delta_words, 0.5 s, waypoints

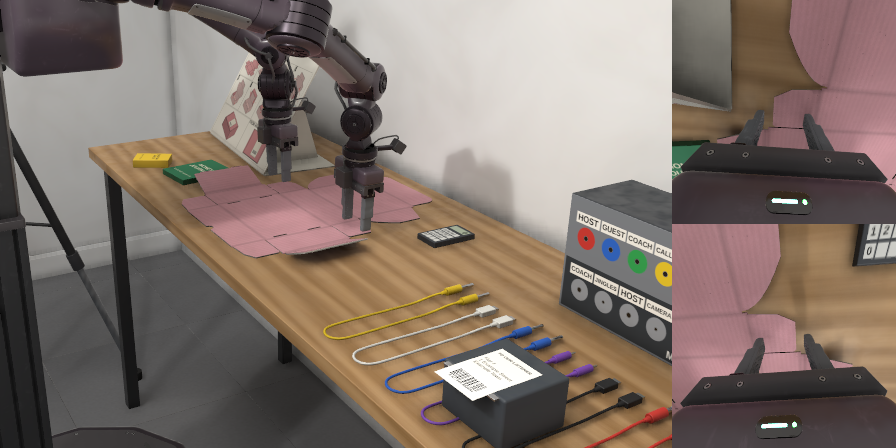R 49 616 1586, -3 100 4, 52 5 -85, 56. L -124 615 1869, 3 100 -4, 52 -5 -85, 56. Base. Camera 1446, 0 37 93, 100 -1 0

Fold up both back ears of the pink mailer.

R left 11 down 18 away 14 tipaway 0 L right 8 down 19 near 14 tipaway 0 B500500500
